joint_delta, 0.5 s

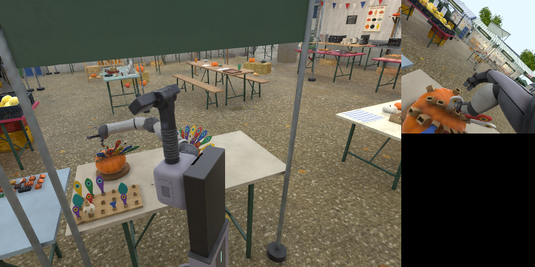R joints 116 22 49 58 -109 -59 93, 730 -227 268, 35 -9 -93, 66 -69 31, 35, tips 12 15 104, 19 63 105, 5 63 105, -9 34 54. Torso joints 765. Base. Camera -431 710 936, 39 -81 -43, -91 -41 -5

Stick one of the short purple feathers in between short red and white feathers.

R622539522751536355588501t500500500i501500500m500500500r500500501 B500500500
